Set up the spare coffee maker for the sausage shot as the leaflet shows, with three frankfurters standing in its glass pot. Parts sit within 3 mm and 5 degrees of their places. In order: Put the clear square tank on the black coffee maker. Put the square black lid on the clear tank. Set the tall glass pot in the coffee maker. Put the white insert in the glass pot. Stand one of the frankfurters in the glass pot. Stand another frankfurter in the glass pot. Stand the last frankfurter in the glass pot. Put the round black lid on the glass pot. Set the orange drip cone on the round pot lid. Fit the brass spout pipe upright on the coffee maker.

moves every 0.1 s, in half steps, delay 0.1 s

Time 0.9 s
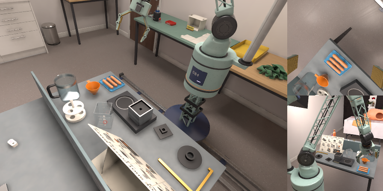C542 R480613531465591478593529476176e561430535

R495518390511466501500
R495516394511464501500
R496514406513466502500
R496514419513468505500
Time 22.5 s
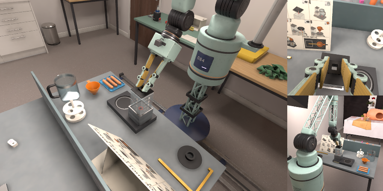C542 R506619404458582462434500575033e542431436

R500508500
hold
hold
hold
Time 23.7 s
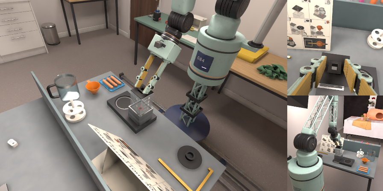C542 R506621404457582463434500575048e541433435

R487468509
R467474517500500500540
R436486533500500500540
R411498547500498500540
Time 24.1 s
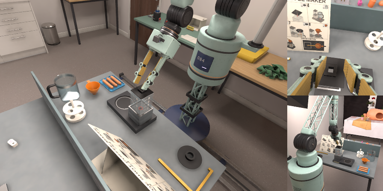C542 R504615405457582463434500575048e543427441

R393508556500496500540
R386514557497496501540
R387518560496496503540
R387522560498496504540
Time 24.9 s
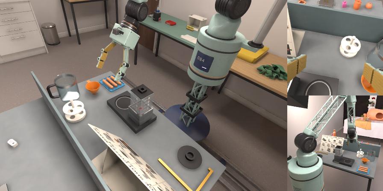C542 R456621430460581458429501570147e515437474

R386526557500498504500
R387526555498496504500
R388528553497496505500
R386528552497498505500
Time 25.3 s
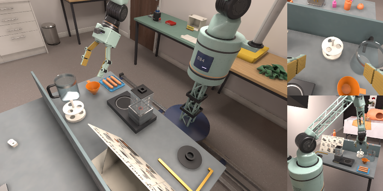C542 R431627443461580456426501567146e502447488

R386532548
R391534544500500504500
R407536529
R427534512
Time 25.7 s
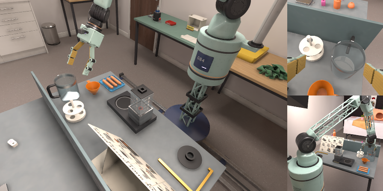C542 R407634455461580454424501565146e491461499

R454530495
R476524486
R491512487
hold
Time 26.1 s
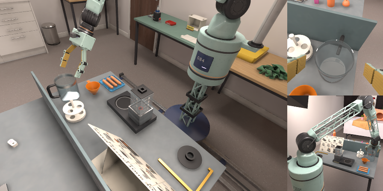C542 R396641456461580454424501565147e486471500

hold
hold
hold
hold
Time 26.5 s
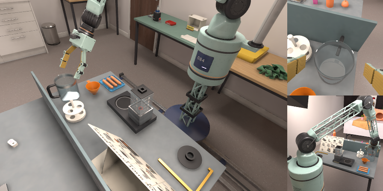C542 R395642455459579454425500566146e486471499

hold
R499500497
hold
R501500498
hold
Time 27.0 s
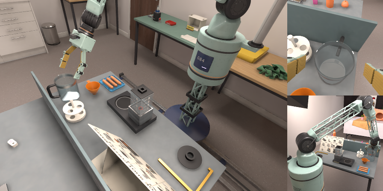C542 R395642455459579454425500566147e486471499

hold
R494508495
R488520487
R482538478
R476546472
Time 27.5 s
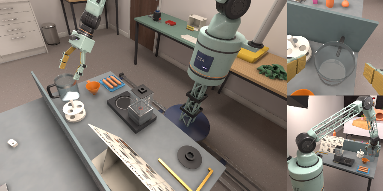C542 R394644454460579454425500566146e485473498

R477544475
R482534482499500502500
R488522487
R489516490
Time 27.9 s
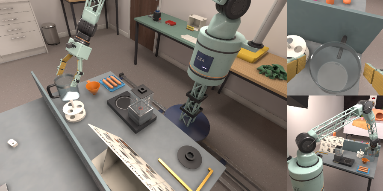C542 R390653448460579454424500565147e481483494

R496510494
hold
hold
R498500499500500500469
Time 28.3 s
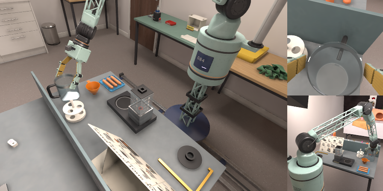C542 R388655447460579454424500566147e480485493

hold
R500500500
hold
hold
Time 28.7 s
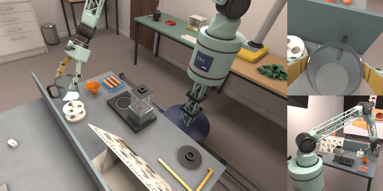C542 R388655447460579454425500566127e480485493

hold
hold
R500500500500500500493
R500500500500500500504
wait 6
R499500502
hold
hold
R500486500
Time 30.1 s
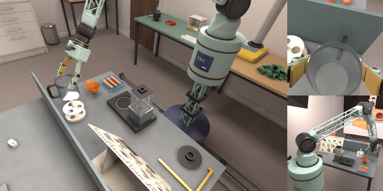C542 R388655447460579453424500566121e480485493

R501468498
R512440495500502500500
R522420491500506500500
R539414484500514500500
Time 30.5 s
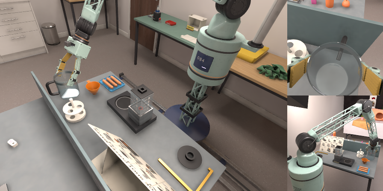C542 R389649447459579454425500566121e482480493

R556420479500520500500
R558440478500524500500
R554460482499524497500
R548476484499522497500
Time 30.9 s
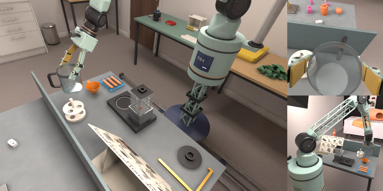C542 R401631442450578462438499578121e493461486

R547482488499522497500
R546484489499524497500
R543486490501524498500
R544490488501524498500
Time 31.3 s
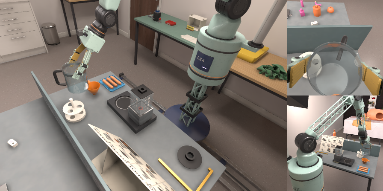C542 R410627440445578471453500588121e500453478

R547492490501526498500
R547494490500528500500
R553496489500530500500
R556498490501532498500
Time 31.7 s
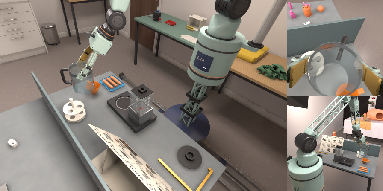C542 R421626438440578482472500596121e507449468

R561500490501534498500
R564502489501538498500
R570506490501540498500
R572508489500540500500
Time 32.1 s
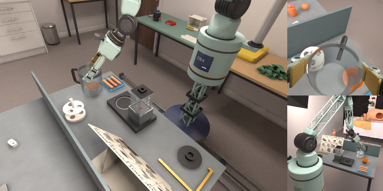C542 R432626436438579496495501600121e514446454

R576510491500542500500
R579514490503544499500
R589518489503548499500
R602522489500550500500
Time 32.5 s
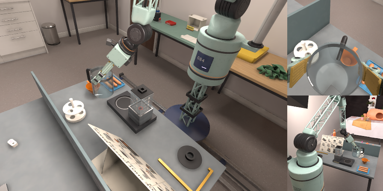C542 R451629434442579519531500595121e523447438

R609526492500542500500
R608530494500532500500
R590534494501520498500
R566536497501510498500
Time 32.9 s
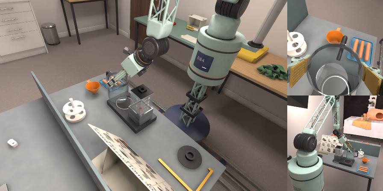C542 R471634432448578534556501583121e533452420

R536534500
R513530500
R504520502
hold
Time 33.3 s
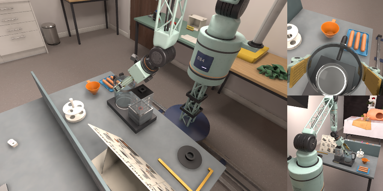C542 R480642432450578537559500581121e534458413

hold
R500496500500500500500
hold
hold
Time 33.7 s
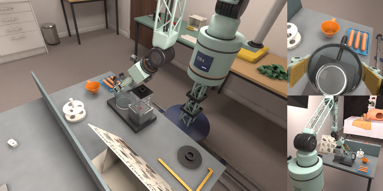C542 R480642432450579536559500581121e534459413

R501502498
R500506500
R500508500
R502508501
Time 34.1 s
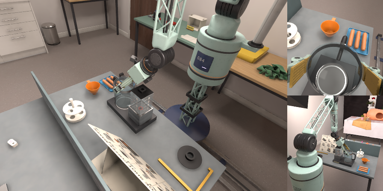C542 R480643432450579536559500581121e533460413

R502508501
R502510501
R500510500
R500508500
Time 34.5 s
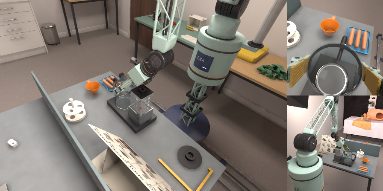C542 R480646432450579537559500581121e532462412

R500504500
hold
hold
R500498500
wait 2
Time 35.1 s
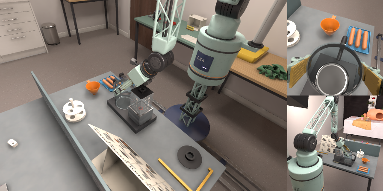C542 R480647432450579537559500581121e532463411

hold
R500500500500500500516
R500502500
hold
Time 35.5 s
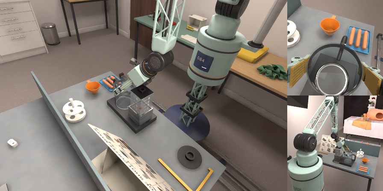C542 R480647432450579536559500581121e532463411

hold
R502500501
hold
hold
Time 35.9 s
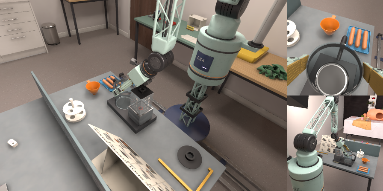C542 R480647432450579536559500581137e532463411

hold
R504486496
R511470492
R518450487
R517442484
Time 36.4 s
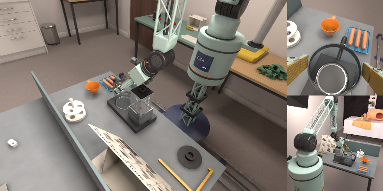C542 R481644431450579536559500581137e534460412

R502446483501498498500
R479462485503490499460
R447478485502474501460
R428484484500458500460
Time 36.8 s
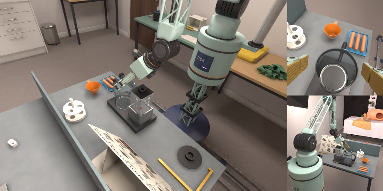C542 R483634428450579535557500582137e540450415

R430490487498452499460
R443496489497452501460
R452500489499452502460
R452500489499452502460
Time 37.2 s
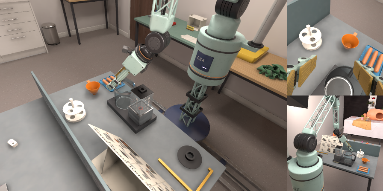C542 R467631425441579517527499596091e533448425

R451502491497452501463
R451504491496450500500
R451504491496450500500
R449504490496450500500
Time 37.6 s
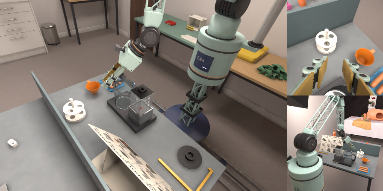C542 R457631423439579496491498600040e523448437

R447506489496452498500
R445508490496456498500
R438510489496458500500
R428514488496466500500
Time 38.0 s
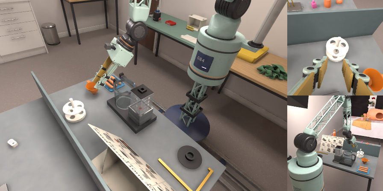C542 R445632420444579476458499591040e513449451

R414520488498480499500
R408530483498492499500
R411540477
R431540481
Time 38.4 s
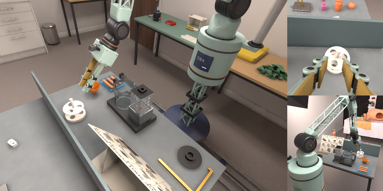C542 R427636417450580467444499583040e504457459

R461534485
R483520489498500504500
hold
R500502500
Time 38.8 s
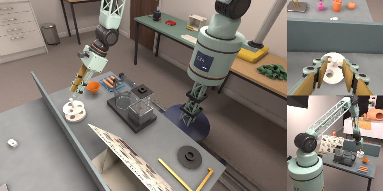C542 R417643413450580466444500583040e498466458

hold
hold
R495508497
R488518492
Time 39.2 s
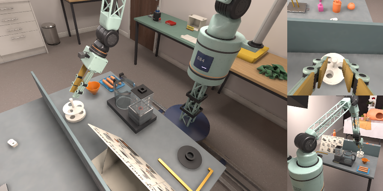C542 R417644413449579466444500583040e498466458

R482528487
R479532485499500502500
R481530488
R485524490
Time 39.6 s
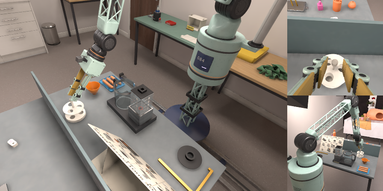C542 R413649411449579466444500583040e496472456

R492514494
hold
hold
R500498500500500500470
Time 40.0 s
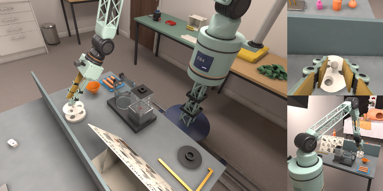C542 R411653409449579466444500583040e494476455

hold
hold
hold
hold
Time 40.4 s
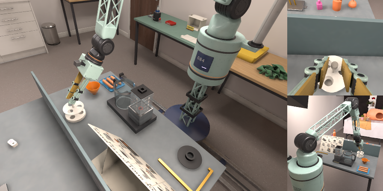C542 R411652409449579466444500583028e494476455

hold
hold
R500500500500500500493
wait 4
R500486500
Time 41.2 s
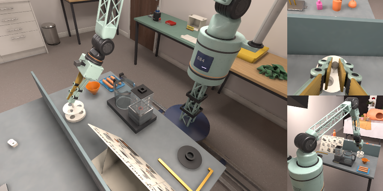C542 R411652409449579466444500583016e494476455

R502466501
R512438504500502500500
R525416508500504500500
R543400513501510498500
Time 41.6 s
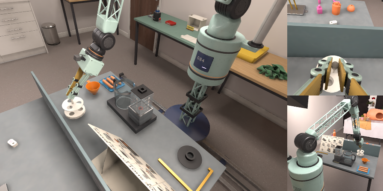C542 R413643410448578466445500583016e497470456

R558394518501516498500
R571398520501522498500
R578404523501528498500
R583412526501530498500
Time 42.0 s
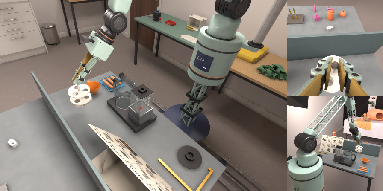C542 R426620414444578472456500590016e512448457

R589422527504530497500
R597430531504532497500
R605440532504534497500
R612452536504532497500
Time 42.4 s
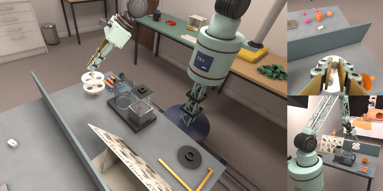C542 R443605420440578483475501597016e531429455

R614464535503530499500
R616482536501526498500
R612500536502520496500
R588518529504512497500
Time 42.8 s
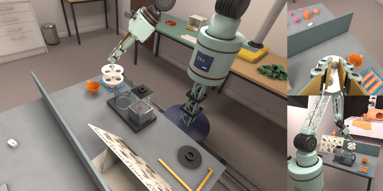C542 R471596428437578497497502600016e549418451

R562532520
R532538512502504496500
R512534504
R500520500
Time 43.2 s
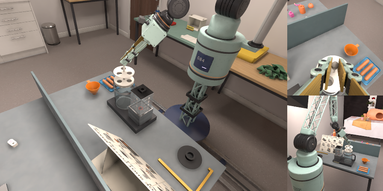C542 R482603432438578500501501600016e551419445

R500506500501500498500
R502500501
hold
hold
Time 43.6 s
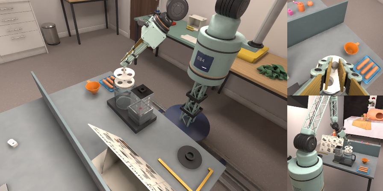C542 R482604432439579501501500600016e549421444

R500504500
R503510499
R501516498
R500518500502498501500
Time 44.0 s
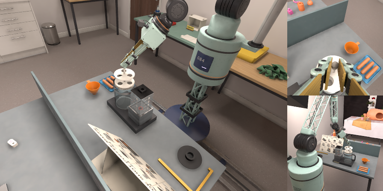C542 R483606432439579501501500600016e548422443

R500524500
R500532500500500500500
R500544500
R500556500
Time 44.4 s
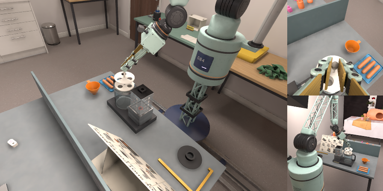C542 R483612432438579501501500600016e544427439

R502562501
R500564500
R500562500
R500562500
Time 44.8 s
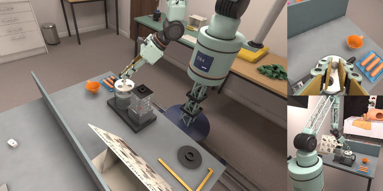C542 R482626432438579501501499600016e535440432

R502560501
R502558501
R502546501
R500532500
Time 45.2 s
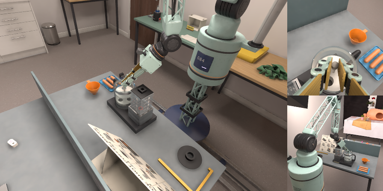C542 R483639432438579501501499600016e527453425

R500520500
R500514500
R500508500
hold
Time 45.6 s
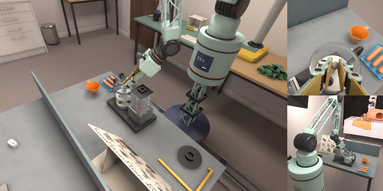C542 R482643432438579501501499600016e524459422

hold
R500500500
hold
R501500498
R501500498500500500510
R500500500500500500509
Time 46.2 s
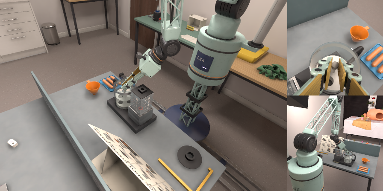C542 R483643432438579501501499600016e524460422

hold
hold
hold
hold
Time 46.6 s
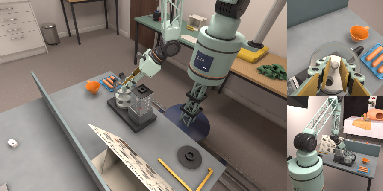C542 R483643432438579501501499600025e524460422

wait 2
R500486500
R500470500
R501450503
R499442506
